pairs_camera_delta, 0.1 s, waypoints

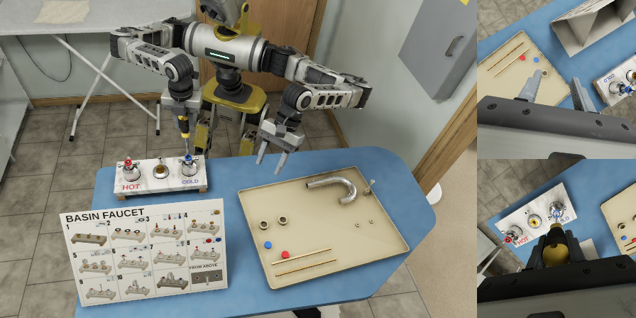R -168 -107 1059, -5 64 76, 99 12 -4, 31. L 86 18 964, -32 86 41, -81 -47 34, 50. Base. Camera 1040, 5 -64 -76

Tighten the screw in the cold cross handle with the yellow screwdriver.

R: position x=+1 y=+4 z=+4 rotation rx=+0.4 ry=-5.8 rz=-6.9 grip=-10 | L: position x=-1 y=-1 z=+0 rotation rx=+0.6 ry=-0.3 rz=+0.0 | base forward=+0 left=+0 turn_left=+0.0
